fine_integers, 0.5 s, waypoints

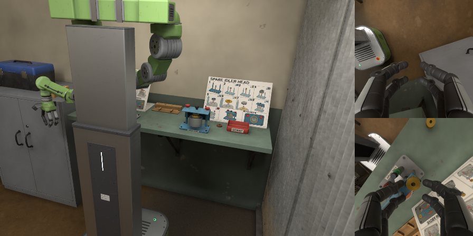R 414 244 139, -1 1 -100, 73 69 0, 37, tips 18 -27 146, 18 26 147, -18 26 147, -18 -26 147. L 146 571 -12, 0 0 -100, 34 94 0, 24, tips 19 20 146, 18 -20 147, -18 -20 147, -18 19 147. Base. Camera -987 -561 626, 89 25 -37, 28 -96 4
41390,24362,13948,-12418,-28774,-73,3735,1802,-2693,14611,1842,2642,14658,-1842,2586,14668,-1842,-2588,14653,14579,57140,-1172,5493,30915,1,2355,1869,1977,14641,1842,-1978,14656,-1842,-1955,14658,-1842,1932,14680,0,0,0

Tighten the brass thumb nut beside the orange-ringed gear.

41857,26169,14052,4561,-31114,-112,3760,1802,-2689,14615,1842,2628,14648,-1842,2618,14676,-1842,-2620,14660,14593,57144,-1177,5493,30913,13,2337,1788,1995,14663,1842,-1989,14643,-1842,-1974,14689,-1842,1968,14710,-4,-4,0
